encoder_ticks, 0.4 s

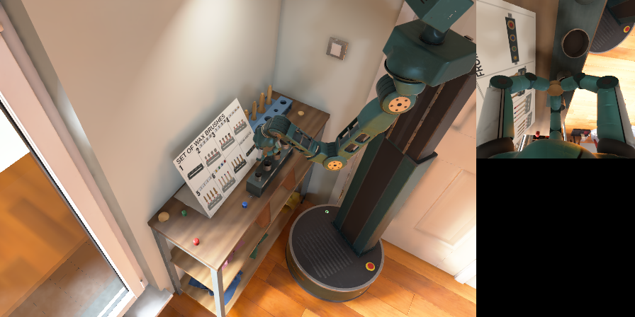R joints 33 15 115 -30 -101 -144, 374 -257 124, -1 1 -100, -12 99 1, 20, tips 0 -19 135, 16 9 135, -15 9 135. Torso joints 731. Base. Camera 914 521 1233, -30 -56 -77, -89 46 1
2425,2217,3357,1707,902,409,20,0,-19,135,16,9,135,-15,9,135,731,0,0,2048

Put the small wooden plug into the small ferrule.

2298,2241,3334,1698,902,426,6,0,-12,131,5,3,127,-5,3,128,731,0,0,2048
